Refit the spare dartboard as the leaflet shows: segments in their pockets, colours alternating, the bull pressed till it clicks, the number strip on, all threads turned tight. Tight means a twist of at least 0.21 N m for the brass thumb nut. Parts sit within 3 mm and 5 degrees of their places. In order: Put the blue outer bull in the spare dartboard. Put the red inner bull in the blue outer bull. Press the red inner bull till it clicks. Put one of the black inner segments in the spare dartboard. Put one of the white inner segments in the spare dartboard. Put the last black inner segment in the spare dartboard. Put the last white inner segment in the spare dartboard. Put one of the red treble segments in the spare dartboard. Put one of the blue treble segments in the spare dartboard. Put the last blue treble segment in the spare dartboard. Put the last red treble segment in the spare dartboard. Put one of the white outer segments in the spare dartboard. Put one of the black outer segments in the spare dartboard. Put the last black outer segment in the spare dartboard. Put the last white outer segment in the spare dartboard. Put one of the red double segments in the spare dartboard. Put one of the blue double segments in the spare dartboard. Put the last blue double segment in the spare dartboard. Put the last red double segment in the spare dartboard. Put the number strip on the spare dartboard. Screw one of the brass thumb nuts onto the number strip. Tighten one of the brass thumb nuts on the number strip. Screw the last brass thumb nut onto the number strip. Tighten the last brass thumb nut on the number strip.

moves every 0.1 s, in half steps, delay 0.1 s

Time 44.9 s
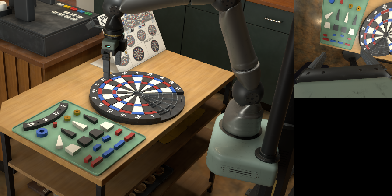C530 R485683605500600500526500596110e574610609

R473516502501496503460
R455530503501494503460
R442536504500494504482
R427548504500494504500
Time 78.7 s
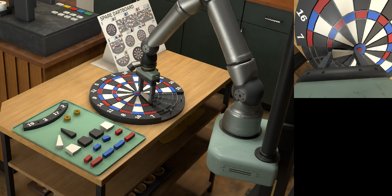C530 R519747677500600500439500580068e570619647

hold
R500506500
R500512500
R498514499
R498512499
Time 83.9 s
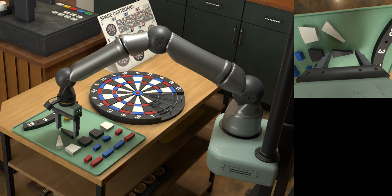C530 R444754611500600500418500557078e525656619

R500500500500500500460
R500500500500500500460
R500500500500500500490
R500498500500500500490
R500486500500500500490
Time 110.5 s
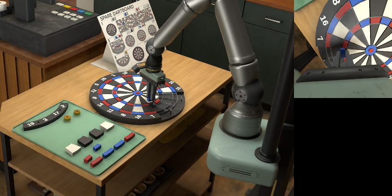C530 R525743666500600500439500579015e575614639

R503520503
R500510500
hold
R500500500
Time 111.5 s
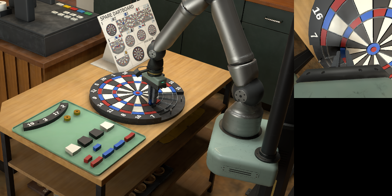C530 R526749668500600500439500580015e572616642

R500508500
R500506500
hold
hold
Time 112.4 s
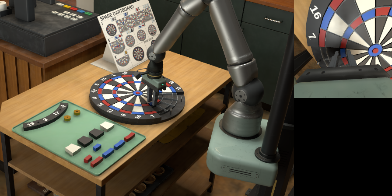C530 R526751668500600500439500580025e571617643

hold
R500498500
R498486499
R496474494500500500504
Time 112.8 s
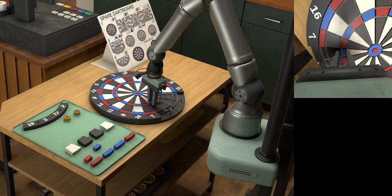C530 R526750668501600500439500580021e571617643

R486468477500498500500
R472468458500496500500
R459476439500492500500
R450488424500490500500
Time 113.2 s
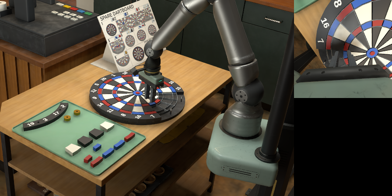C530 R522743662500600500438500578025e573615639

R445498416500492500500
R445500414500492500500
R445500416500490500500
R445500416500490500500
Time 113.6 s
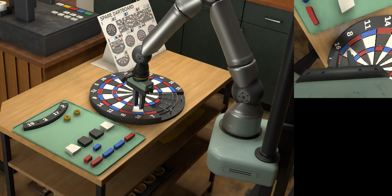C530 R510743643500600500432500574025e568615632

R445500416499492502500
R445502416499492502500
R445500416500490500500
R445500416498490499500
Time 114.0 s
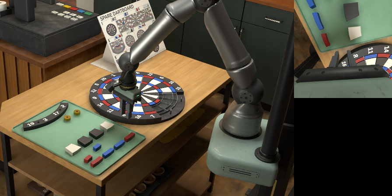C530 R497743625500600500427500569025e561618626

R446500418500492500500
R444500418500492500500
R445502416499490502500
R446504416499490502500e463528460
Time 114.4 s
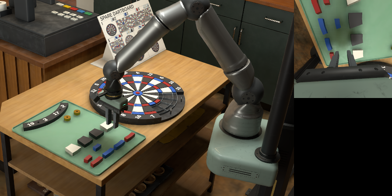C530 R485743606501600500423500564025e552623619

R452510428500492500500e464530463
R460520440500492500500e464532472
R473528460499492502500e471530481
R484532476499494502500e477524488
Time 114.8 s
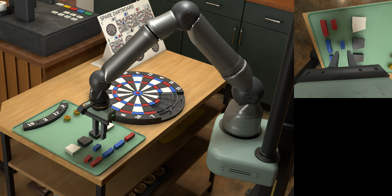C530 R475746591501600500419500558025e544630611

R491528490
R497520497
hold
R502502501
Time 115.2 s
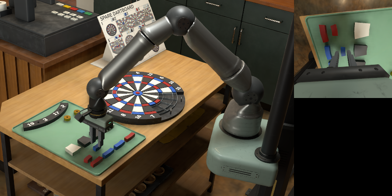C530 R474751589500600500418500557025e540634610

hold
hold
R499506502
R499514502
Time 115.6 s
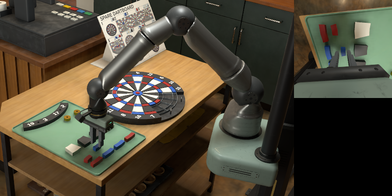C530 R474751589500600500418500557025e540634610

R499514502
R502510501
R502508501
hold
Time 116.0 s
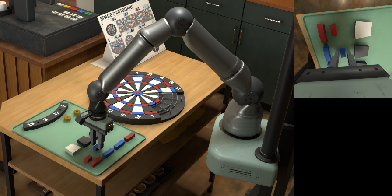C530 R474754590500600500418500557025e539635610

hold
R500500500500500500475
hold
hold
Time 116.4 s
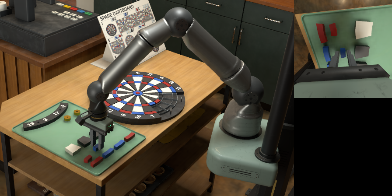C530 R474755590500600500418500557015e539635610

hold
R500496500
R500484500
R501470503
R509456515500498500500
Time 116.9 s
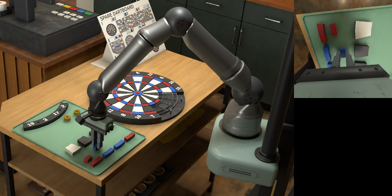C530 R474753590500600500418500557015e539635610

R520450530500496500500
R538458555498494499500
R550472576499492497500
R557486587501492498500
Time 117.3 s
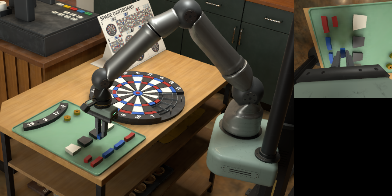C530 R479744596500600500416500555015e547627614

R558496588500492500500
R560500589500492500500
R559500590501492498500
R558500588501492498500
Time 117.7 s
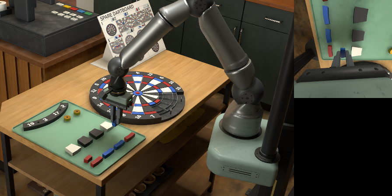C530 R491742616500600499413500549015e557620623

R558500588500492500500
R560500589500492500500
R559500590500492500500
R558500590500492500500
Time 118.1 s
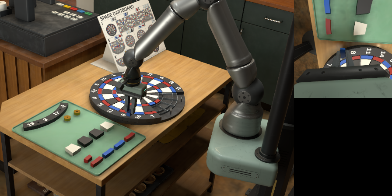C530 R505742635500600499410500544015e566616631

R560500589501492498500
R558500588503492499500
R558500588502492501500
R560500589500492500500
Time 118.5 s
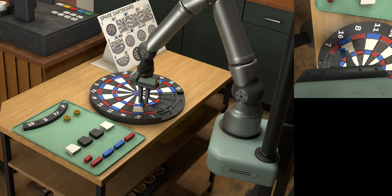C530 R518742655500600500407500538015e574614638

R558500588500494500500
R551500580501494498500
R544504566501492498500
R532514548500492500500
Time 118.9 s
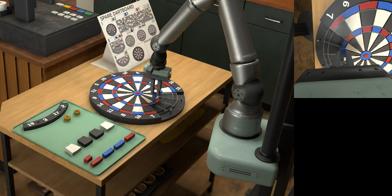C530 R530742674500600500406500533015e581614645

R521524533
R511524515500498500500
R503518503
R500510500
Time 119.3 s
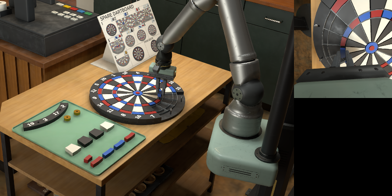C530 R535746682500600499404500529015e581616650

hold
hold
hold
R501506498
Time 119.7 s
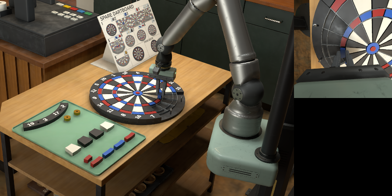C530 R535747682500600500404500529015e581617651

R501512498
R500512500
R500510500
R500508500
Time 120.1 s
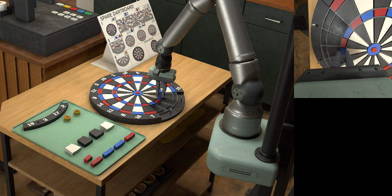C530 R535749681500600500404500529015e580617652

R500508500
hold
hold
hold
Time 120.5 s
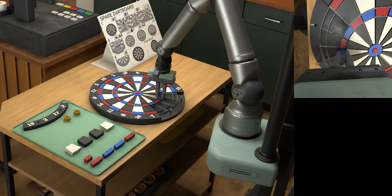C530 R535751681500600499404500529015e579618653

R500500500500500500510
R500500500500500500506
hold
hold
R500492500
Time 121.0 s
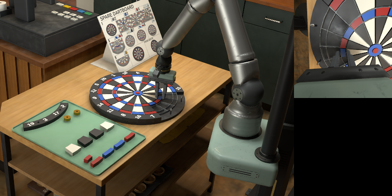C530 R535751681500600500404500529021e579618653

R499478497
R490468483500500500504
R477466462500502500500
R462472441500504500500
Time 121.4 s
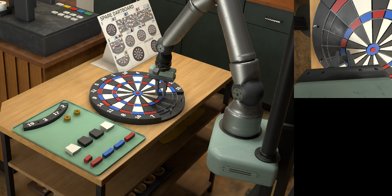C530 R534746680500600500404500529023e581616650

R451486421500504500500
R443496409500504500500
R442500406500506500500
R442500406500506500500
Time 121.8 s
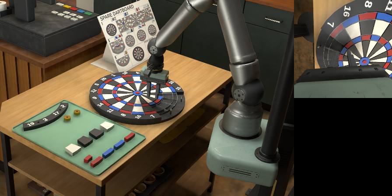C530 R524743664500600500405500532025e577614641

R442500406500506500500
R442500406500506500500
R443500404500504500500
R442500406500504500500
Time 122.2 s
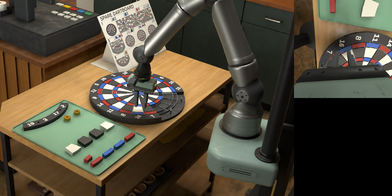C530 R512743643500600500407500537025e570615634

R442500406500506500500
R442502406498506499500
R442500406497504501500
R442500406499504502500
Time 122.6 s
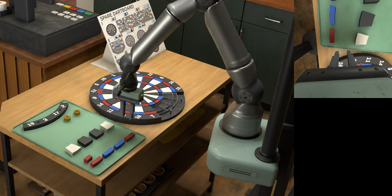C530 R499743622501600500408501540025e560618626

R443500404500506500500
R442500406500506500500
R443500409500506500500
R442502406499506502500
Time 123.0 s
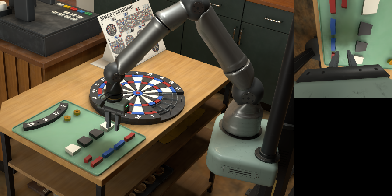C530 R486743601501600500410501544025e551624618

R442502406499504502500
R448506413500504500500
R454512424500506500500
R463522443
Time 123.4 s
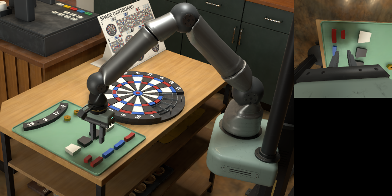C530 R474743581501600500412501547025e542632608

R477532462499504502500
R487534479
R495526491
R499514497
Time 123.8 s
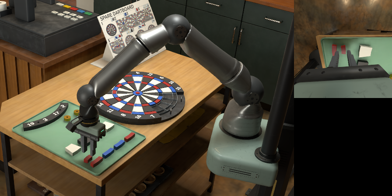C530 R468749571501600500413500550025e536640602

R500506500
hold
hold
hold
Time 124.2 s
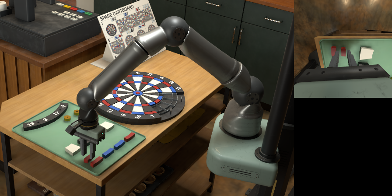C530 R468751571500600500413500550025e535641602

R499504502500504500500
R498510504500506500500
R498514504500504500500
R501512503
hold
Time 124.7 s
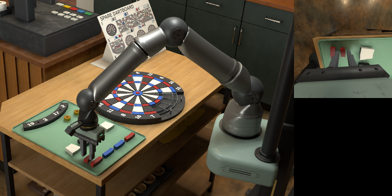C530 R467753572500600500415500552025e535641602

R500504500500500500475
hold
hold
hold
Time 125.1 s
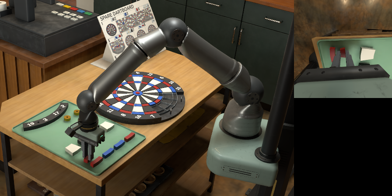C530 R468754572500600500415500553015e534642601

R500500500
R500486500
R501470503500502500500
R509454515500514500500
R519448532500528500500
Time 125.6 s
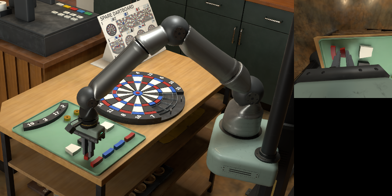C530 R468750572500600500416500554015e535640602

R535458561500542500500
R548472581501552498500
R552486592501554498500
R554496592500554500500
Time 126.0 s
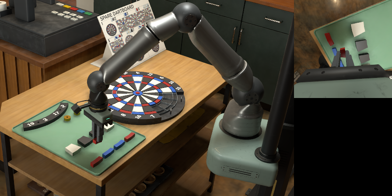C530 R476742587500600500439500579015e544630606

R553500594500554500500
R555500595501554498500
R554500592501554498500
R554500592500554500500
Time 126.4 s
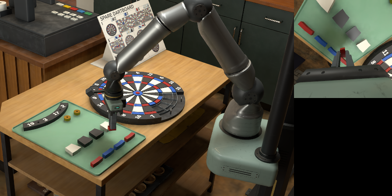C530 R488742607500600500476500597015e553622612

R556498593500554500500
R556500593501554498500
R553500594501554498500
R553500594500554500500
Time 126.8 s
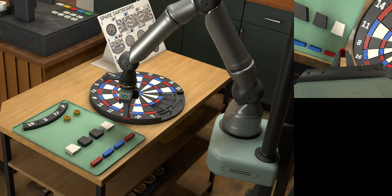C530 R500741628500600500518500598015e561617618

R554498592500556500500
R554500592503556499500
R553500594503554499500
R555500595500554500500e511496520
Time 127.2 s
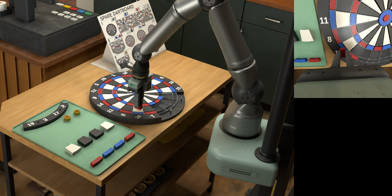C530 R512741649500600500557500582015e566615623

R555500595500554500500
R552500592500554500500
R554500592500554500500
R554500592501554498500
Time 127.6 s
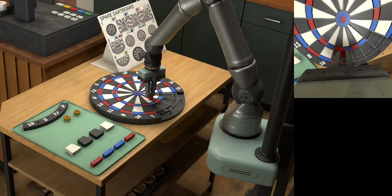C530 R524741669500600500585500552015e568614628

R547502583501554498500
R539504571502552501500
R530514552502544501500
R520524535500534500500
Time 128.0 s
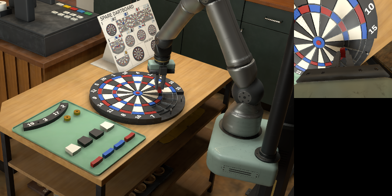C530 R534742686500600500599500514015e568616635

R510524517501520498500
R503518503
hold
R500504500
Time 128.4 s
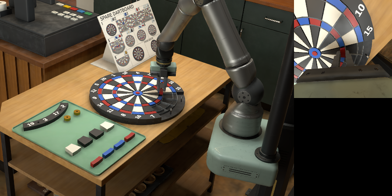C530 R536747690501600500600499502015e565619638

hold
hold
R500506500
R500514500
R500516500
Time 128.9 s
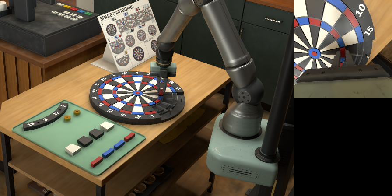C530 R536747690501600500600499502015e564619639

R501512498
R501508498
R500506500
hold
